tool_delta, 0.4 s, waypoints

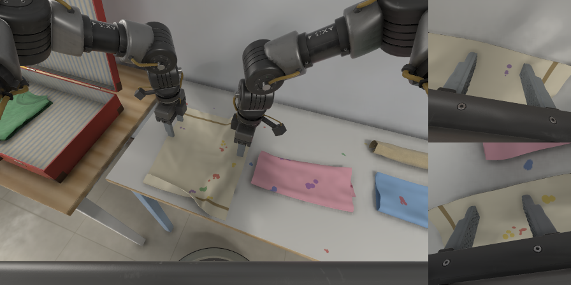R 92 538 369, -2 100 1, -33 0 -94, 60. L -129 537 445, 0 100 0, 33 0 94, 60. Base. Head 0 55. Camera 566, 0 82 57, 100 0 0

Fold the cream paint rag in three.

R500499516500503500490 L500500514500500500490
